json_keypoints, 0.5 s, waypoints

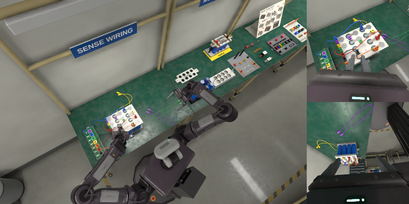R 267 -419 286, 23 63 -74, -94 34 -1, 110. L 436 -11 266, 43 -43 -80, -77 -63 -8, 18. Base. Camera 91 188 1560, 21 -37 -91, -78 -62 7
{"right": {"points": [239.2, -494.7, 375.5, 328.0, -441.3, 286.7, 205.8, -397.1, 286.1]}, "left": {"points": [383.8, 40.0, 361.8, 421.1, -23.0, 264.8, 450.4, 0.9, 268.0]}, "base": [0.0, 0.0, 0.000]}

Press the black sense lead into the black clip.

{"right": {"points": [240.9, -495.3, 374.4, 329.7, -441.9, 285.6, 207.4, -397.7, 285.2]}, "left": {"points": [492.2, 66.2, 388.4, 477.7, 13.9, 279.7, 515.6, 13.6, 281.4]}, "base": [0.1, -0.1, 0.000]}
